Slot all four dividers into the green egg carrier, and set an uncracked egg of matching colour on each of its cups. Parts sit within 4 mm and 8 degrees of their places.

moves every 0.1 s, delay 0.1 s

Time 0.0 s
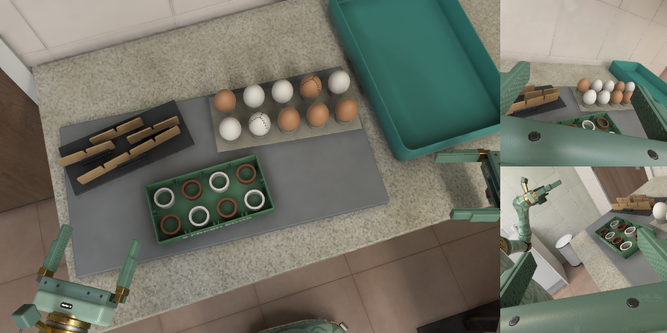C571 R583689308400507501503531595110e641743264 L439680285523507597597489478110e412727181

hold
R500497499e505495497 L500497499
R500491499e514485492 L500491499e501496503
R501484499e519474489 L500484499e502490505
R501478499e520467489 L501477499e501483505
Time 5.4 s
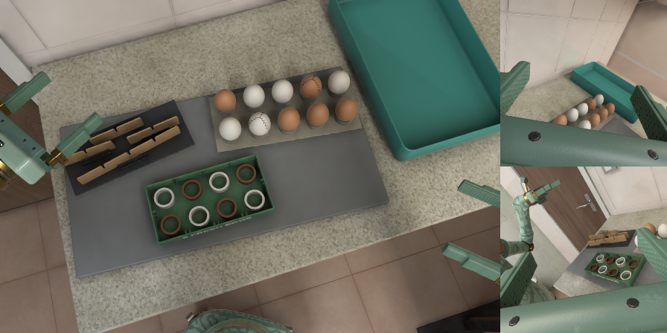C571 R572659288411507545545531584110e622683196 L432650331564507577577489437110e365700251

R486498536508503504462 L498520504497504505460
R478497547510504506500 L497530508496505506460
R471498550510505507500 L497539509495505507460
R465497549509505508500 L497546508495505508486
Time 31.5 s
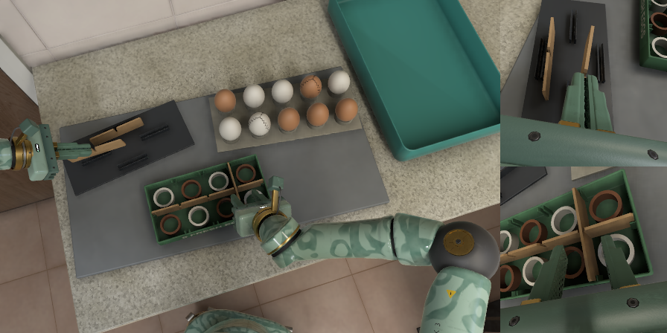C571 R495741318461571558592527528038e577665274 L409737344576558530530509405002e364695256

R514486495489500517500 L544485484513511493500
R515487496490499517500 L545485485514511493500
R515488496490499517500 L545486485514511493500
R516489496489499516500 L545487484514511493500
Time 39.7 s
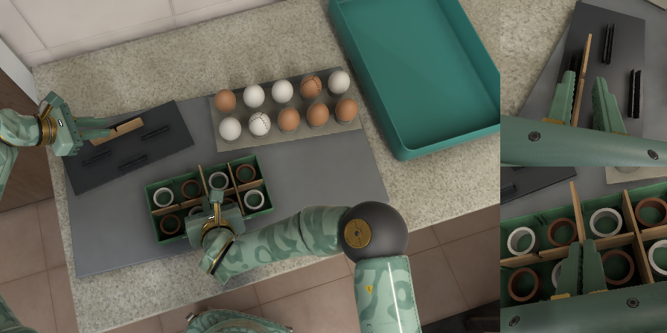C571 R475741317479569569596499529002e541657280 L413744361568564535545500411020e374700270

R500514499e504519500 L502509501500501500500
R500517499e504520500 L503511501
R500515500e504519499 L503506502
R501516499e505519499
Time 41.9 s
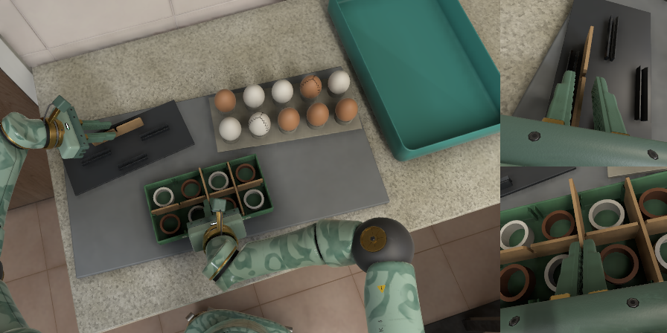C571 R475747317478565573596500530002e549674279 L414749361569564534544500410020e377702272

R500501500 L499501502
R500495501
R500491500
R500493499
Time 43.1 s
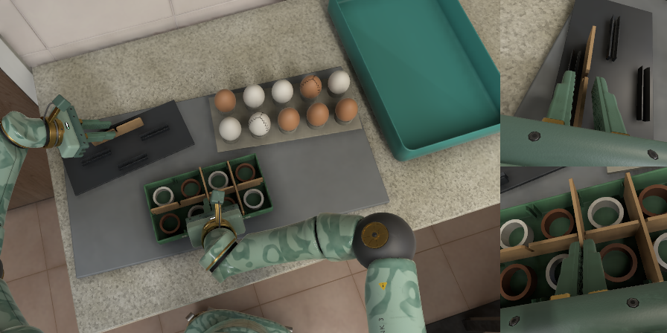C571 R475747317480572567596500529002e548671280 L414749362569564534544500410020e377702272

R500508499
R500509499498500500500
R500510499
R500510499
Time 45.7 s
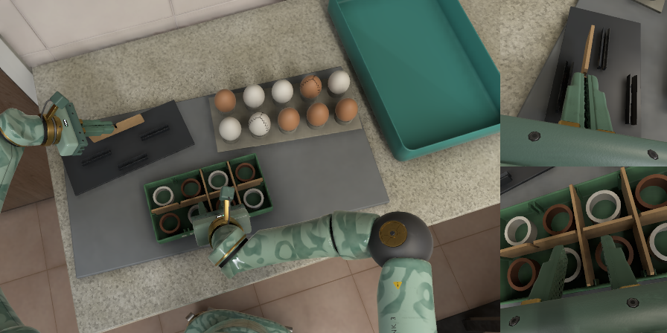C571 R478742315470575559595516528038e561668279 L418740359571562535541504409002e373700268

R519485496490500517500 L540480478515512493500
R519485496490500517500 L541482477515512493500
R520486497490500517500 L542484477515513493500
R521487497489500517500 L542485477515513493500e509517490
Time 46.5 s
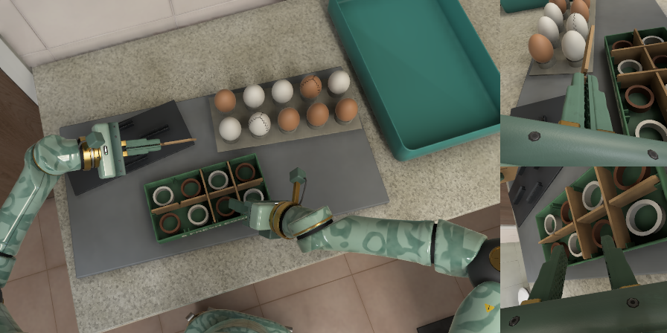C571 R494732312437567539576563517038e589664268 L450727343589535528514538408002e376710259

R522489498490500517500 L541487477514512493500
R522489498490500517500 L542487476515513493500
R522489499490500517500 L542488476515513493500
R522489499490500517500e503490496 L542489477515512494500
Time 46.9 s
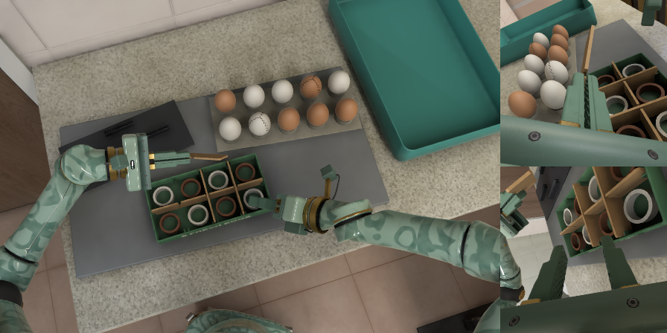C571 R503727312422554530559581507038e593652264 L467722333596522518503556417002e382716259

R522489498490500517500e512503491 L543489477515512494500
R522490497489499517500e517512488 L542488477515512494500
R522490498489499517500e517517488 L542489476515513493500
R521490499490500517500e517520487 L541489476515513494500e515508507
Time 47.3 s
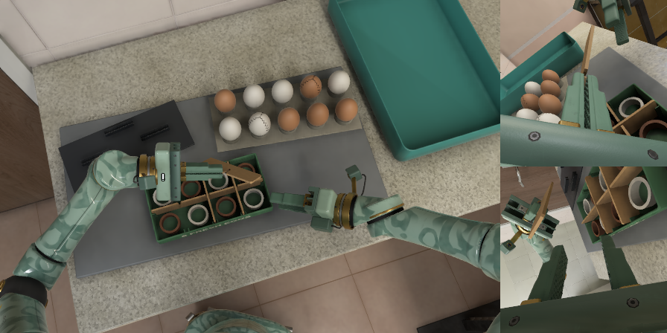C571 R513723311410538523538592494038e597652261 L485718324599511504495573432002e392722262

R521490499490500517500e516523486 L540490477515512494500e529507509
R521489499491500517500e516524484 L538490479515512494500
R521489500490500517500e512527487 L533492479515514493500
R517488504490501517500e509527488 L528495478514517493500
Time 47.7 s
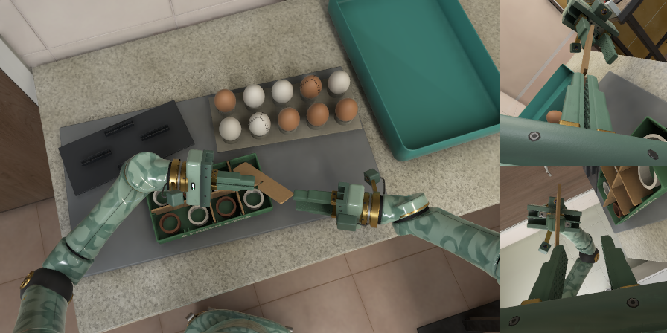C571 R522719310403519518515597481038e604660255 L501714317600504493493587450002e402725265

R504487509490501517500e502527494 L518498483508514497500
R493488509490501516500e497524499 L509502488503509501500
R489490507493501511500e495514503
R490492506
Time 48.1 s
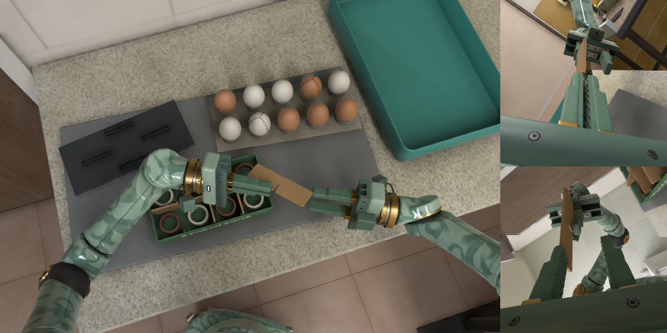C571 R528716310401498516493594467037e607672251 L507711314598497482496593463004e408726268

hold
R493495505
R494495504
R500495503
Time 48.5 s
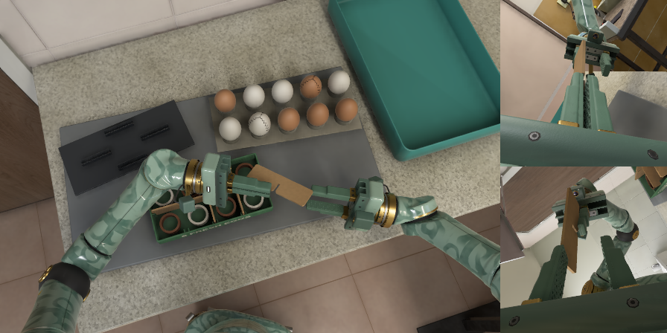C571 R528716311401495516489593465037e606673251 L507711313598496482497593464003e408726268

R508495501
R514496501
R517500498
R513501498
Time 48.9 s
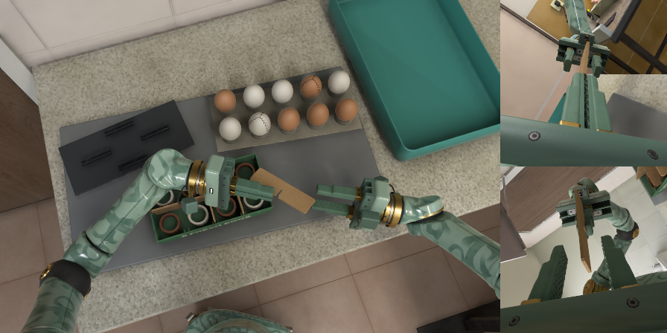C571 R531715311401495516489593465038e608673250 L509712311598499478493593464002e409725269

hold
hold
hold
hold
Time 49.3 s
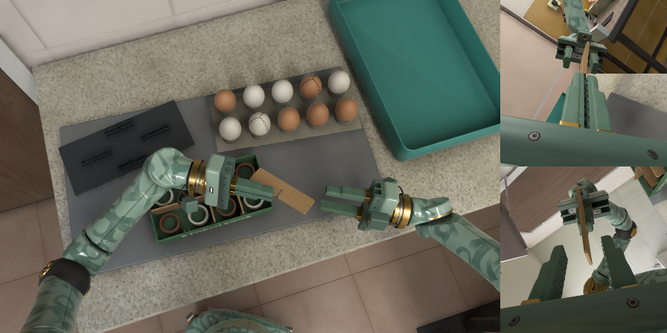C571 R534715310402495517489593465038e609672249 L509713311597500477491593464002e409725270

hold
L500499499
L500498498
hold
L500499498
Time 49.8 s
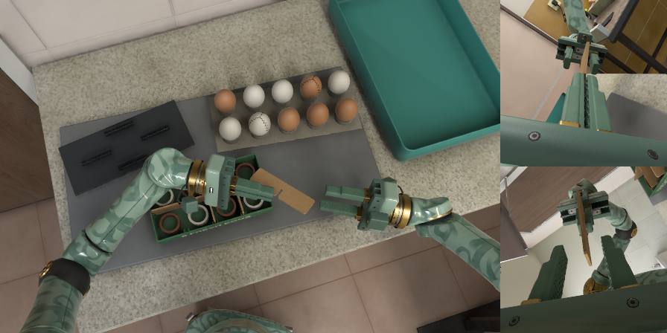C571 R534715310402495517489593465038e609672249 L509712311597500478491593464002e409725270

hold
hold
R493500503501495502500
R487500508501490504500
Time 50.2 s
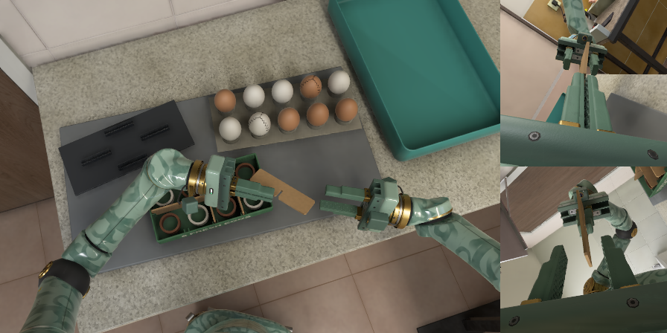C571 R534715310402495516489593465038e609672249 L509712311597500478491593464002e409725269

R483501511502487505500
R483501511502487504500
R483502510502487504500
R485501509502488505500
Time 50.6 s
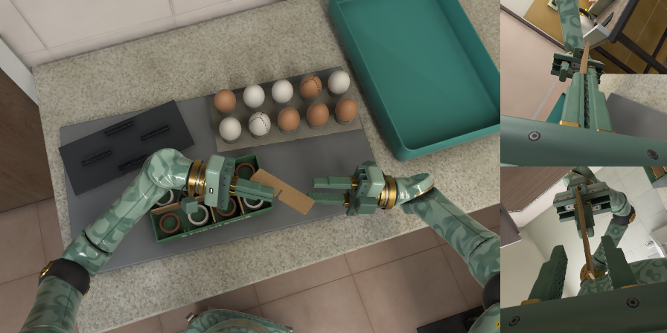C571 R528715315401488498490593465038e598678258 L509712311597500478491593464002e408725269

R490500505501492503500
hold
hold
hold
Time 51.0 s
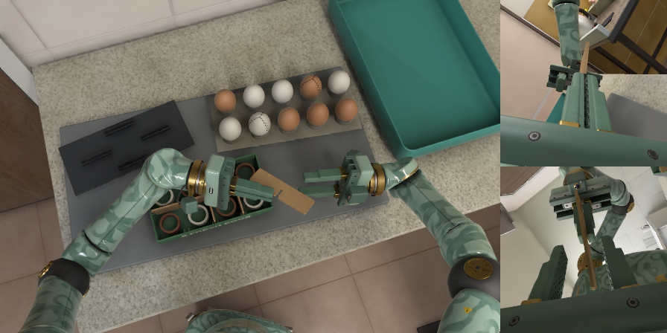C571 R524716317402485488490593465038e588683265 L509712311597500477492593464002e409725269

hold
R494498496
R489496493
R487495491e506492499
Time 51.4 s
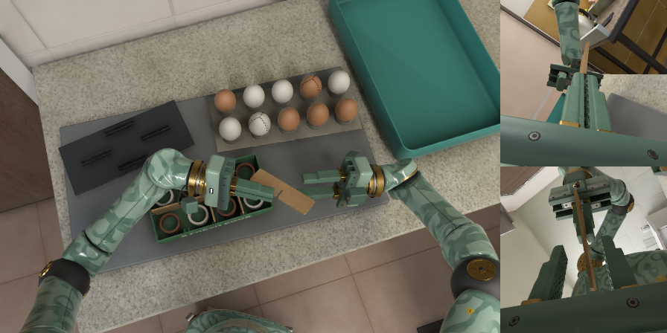C571 R522715315402485488490593465038e590682264 L509712311597500478492593464002e409725269

R488495490500500501500e505492499
R492497493
hold
hold
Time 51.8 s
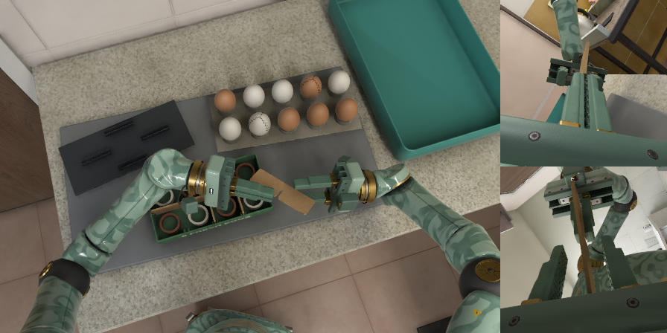C571 R519714313402484488489593465038e591680264 L509712311597500478492593464002e408725269

hold
R500500500500500500462
hold
hold
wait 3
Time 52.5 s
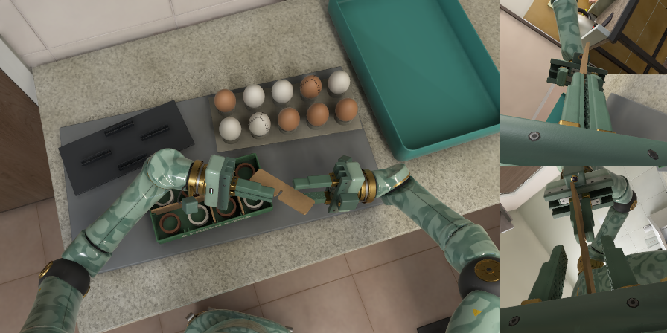C571 R519714313402484488489593465033e591680264 L509712311597500478491593464002e408725269

hold
hold
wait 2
L500499500500500500518
hold
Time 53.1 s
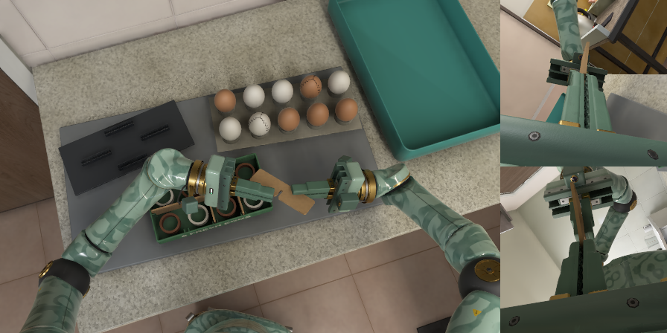C571 R519714313402484488489593465002e591680264 L509712311597500477491593464002e408725269

hold
L500500499
R502500500 L494500501499499500500
R507501500 L482500504498498500500
R503503500502501496500 L473500507495496500500
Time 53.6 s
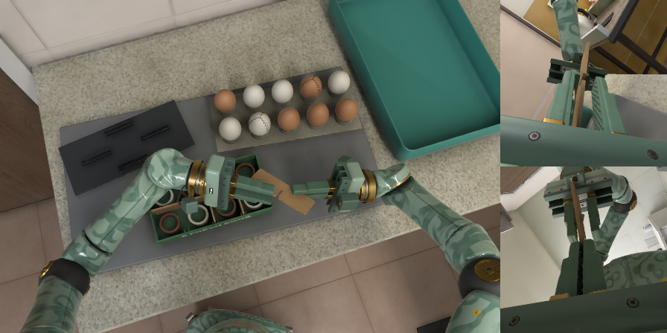C571 R519714313402484488489593465002e591680264 L508712311598500478491593463020e408725269

R491505500507502491500 L470501508491492501500
R481506500511503486500 L470501509488489502500
R477506500512503485500 L470502509486488502500
R477506500512503484500 L470502510486488502500
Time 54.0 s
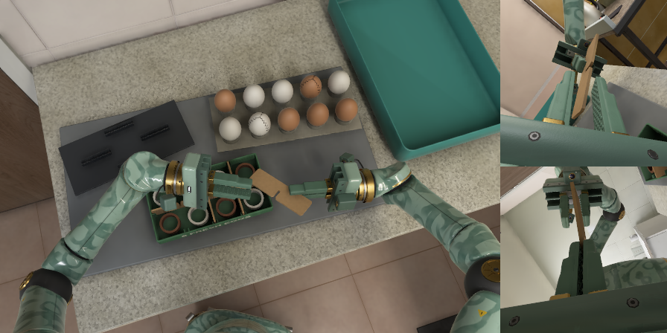C571 R517716313401496490499596473002e592676264 L496713314599500488494588452020e399725264

R477506500512503485500 L471503510486488502500
R477506500512504485500 L471503511486488502500
R476506500512504484500 L471503511486487502500
R477505500512503484500e494476506 L471502511487487502500
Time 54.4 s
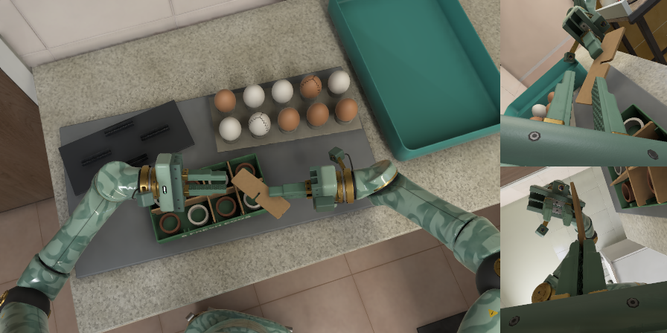C571 R507719313402518496519598490002e593669265 L484714319600502505502576435020e390724256

R477505499512503484500 L471502510487488502500e483494483
R477506500511503485500 L471503511486488502500e484493485
R477506500512504485500 L471503511486488502500e483491486
R477506500512504484500 L471503511487488502500e483489488
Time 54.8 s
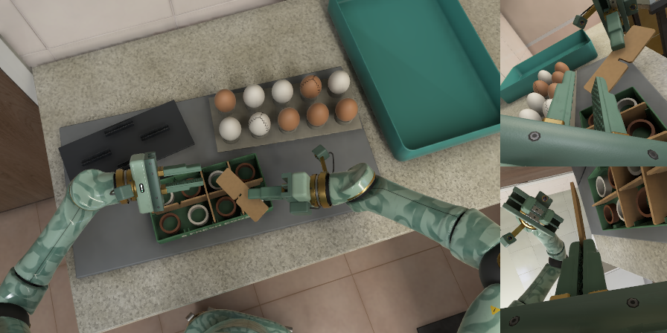C571 R497721313408539505540592505002e590660267 L472715323597508522512562422020e383721249

R477506499512503484500 L471503511487488502500e483488489
R477506500512503485500 L471503511486487503500e482487491
R477507500512503485500 L471503512486487503500e482485492
R477507500512504484500 L471504512486488502500
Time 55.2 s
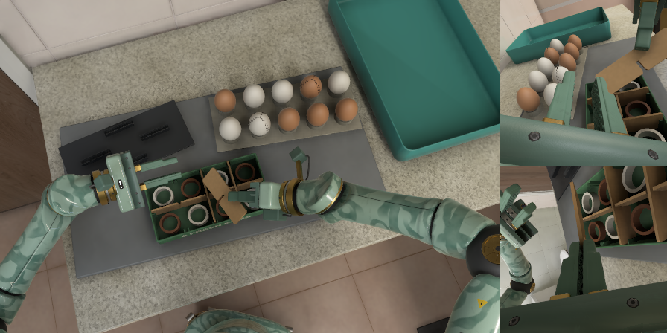C571 R487724313419556518559579517002e581652272 L460716327592516536525546415020e375716244

R477507500512504484500 L471504511486488502500
R477508500512503484500 L470504511486488502500
R478507500512503485500 L470503511487487503500
R478508500512503485500 L470504511487487503500
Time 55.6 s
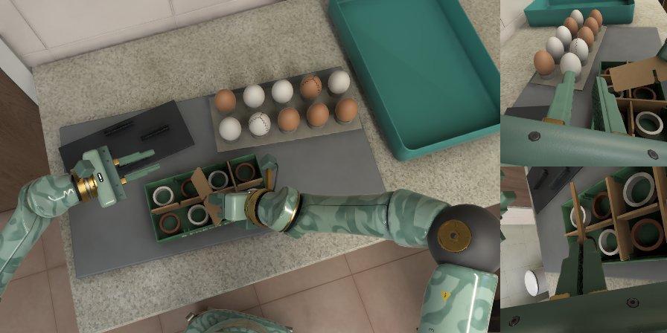C571 R477727313434568532575561526002e564642276 L447718332584527547539529413020e369709242

R478508500512504485500e442484499 L471503511486488502500
R478509500513504484500e444492497 L471503512486488502500
R478510500512503484500e448501496 L470504512486487503500
R480511500512503485500e454509496 L472504511487487503500
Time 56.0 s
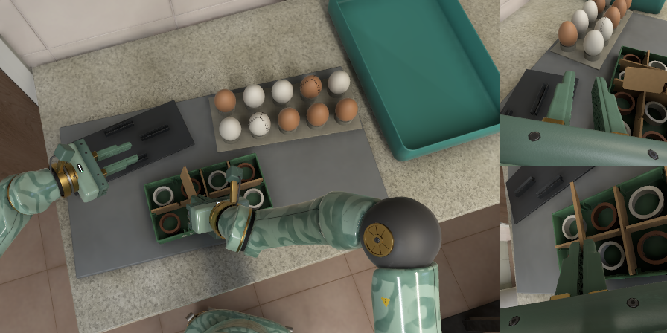C571 R468731313452573548587538530002e541636276 L435720337574540554553514416020e363701242

R480513499512503485500e467522500 L475503510486488502500
R483514499512503485500e484539506 L482502507489490502500
R489514499512503485500e496551509 L491500503
R496510499510503488500e500543506
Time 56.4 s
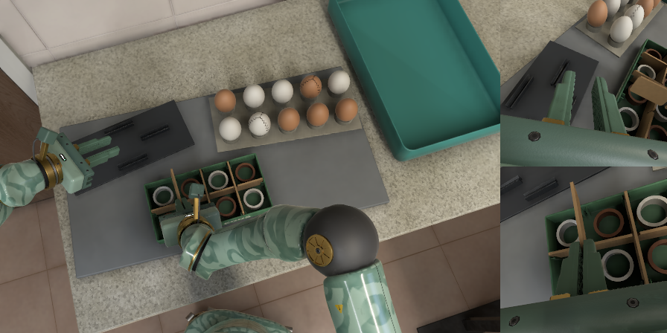C571 R460736313470573562594513531002e527645276 L425721341564552557566501425020e359693244

Re502525503 L501499499500500500500
L501500499
hold
R500500500
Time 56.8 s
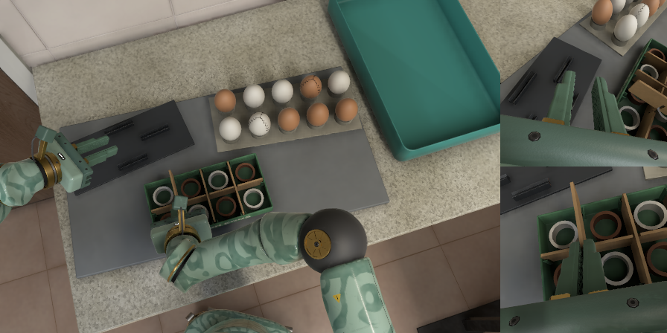C571 R459739313480570569596500529002e527657278 L424721341563553557567500426020e359692244

hold
L500499499500500500540
R500503499 L500499499500500500540
R500506499500499499500e503509501 L501500500500500500540
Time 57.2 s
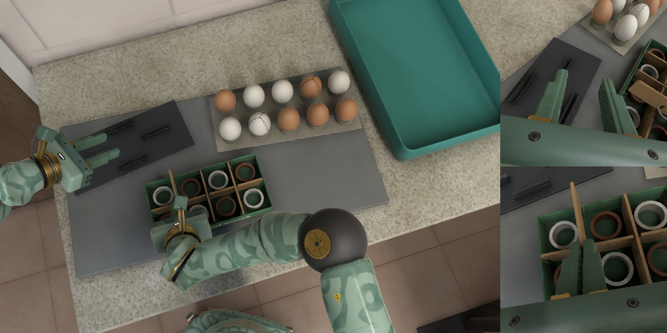C571 R459739313479570569596500529002e527657278 L424721341563553557567500426050e359692244

R500508499e506516502 L501500500500500500540
R501509499501500500500e504516501
R501510499e505517501
R500510499e504515500
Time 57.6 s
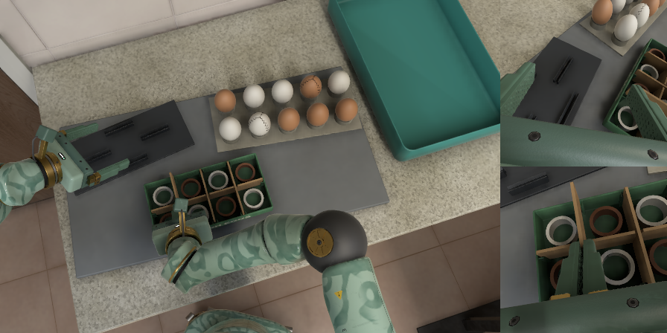C571 R459743313479569569596499529002e528662278 L424721341563553557567500426100e359692244

R500508499e503511500
hold
R500501500
hold
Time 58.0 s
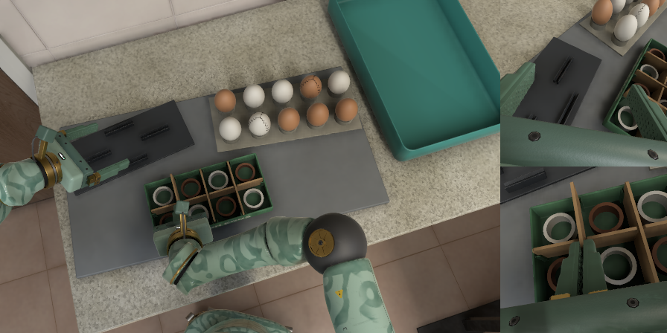C571 R459745313479569569596500529002e529666278 L424721341563553557567500426100e359692244

R500501500
R500504500
R500507500e504511500
R500509499499500500500e507516500
R500510499e506516499
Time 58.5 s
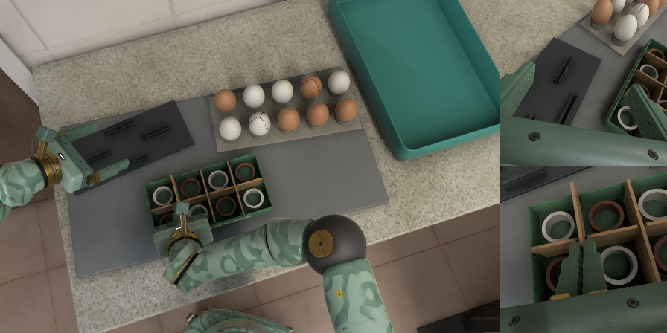C571 R459747313479569569596499529002e530668278 L424721341563553557567500426100e359692244

R500510500498500500500e504513499
R500510499e504515498
R500510499e505514498
R501508499499500499500e504513498
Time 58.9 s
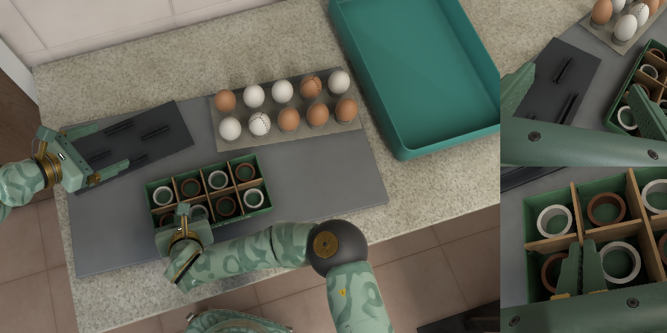C571 R459750313480570568596500529002e532674278 L424721341563553557567500426100e359692244

R501507499e504513498
Re505512498
R500504499499500500500
R500501500e505507499
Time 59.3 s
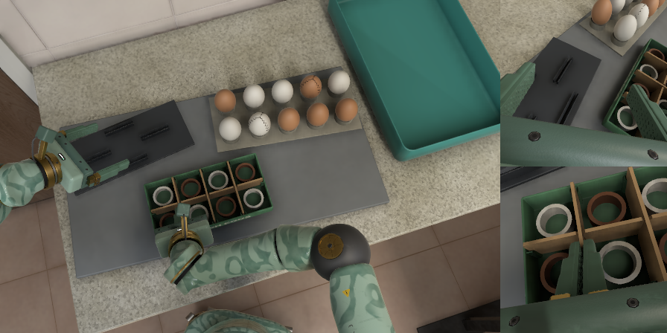C571 R459751313480570569596499529002e533678277 L424721341563553557567500426100e359692244

R500501500500500500500
hold
hold
hold
R501501500500500500540
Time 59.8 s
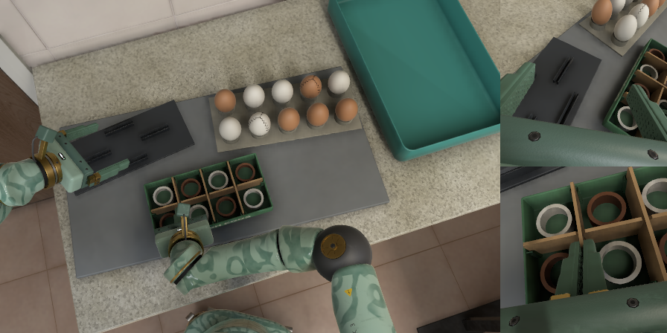C571 R459751313480570569596500529002e534680277 L424721341563553557567500426100e359692244

R501501500500500500540
R500500500500500500540
R500499500500500500516
hold
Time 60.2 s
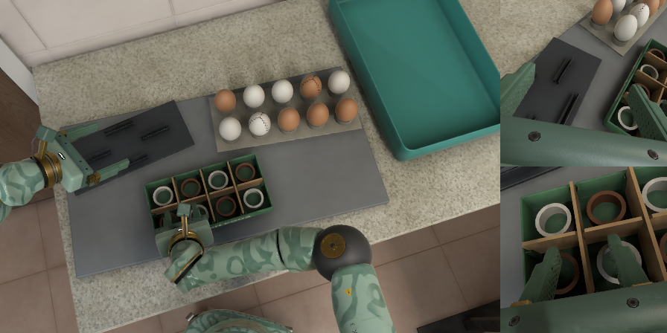C571 R459751313480570569596500529057e535681277 L424721341563553557567500426100e359692244

hold
R500498499
R500491499e506503500
R502482500e511503501
R513478505500502500500e518496503
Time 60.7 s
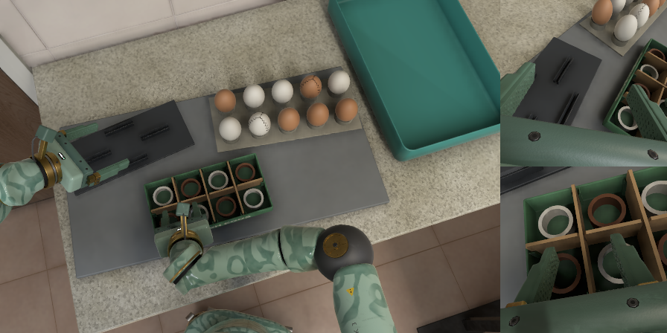C571 R459749313480570569596500529057e535681277 L424721341563553557567500426100e359692244

R525477510500503500500
R535479514500504500500
R541483516500504500500
R544486517500504500500
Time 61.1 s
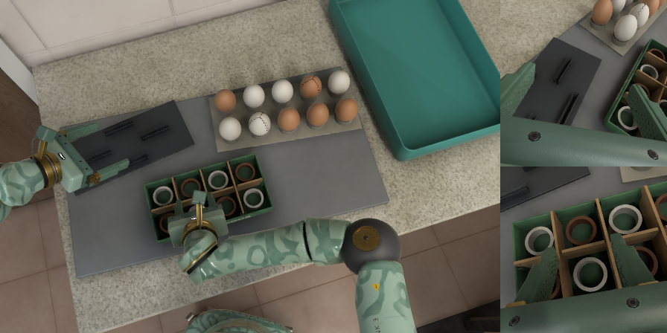C571 R470739317483570569597500525057e545677278 L424721341563553557567500426100e359692244

R545487518500504500500
R545488518500504500500
R545489518500504500500
R545490517500504500500
